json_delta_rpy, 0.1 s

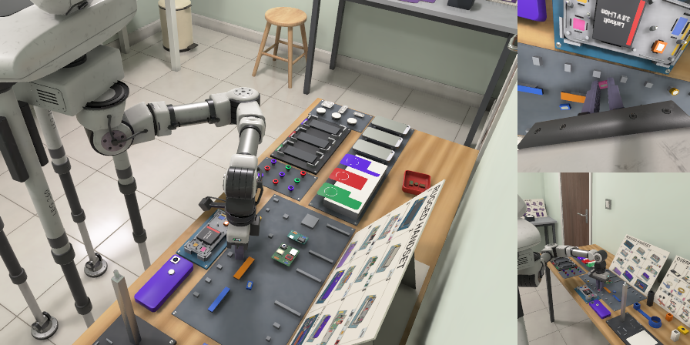R 638 -83 13, 0 -1 -100, -29 96 0, 15. Base. Camera 918 -726 870, -26 71 -65, 93 37 3

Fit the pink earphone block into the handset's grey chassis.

{"arm": {"position": {"x": 0.0, "y": 0.0, "z": 6.0}, "grip": 0.00}}
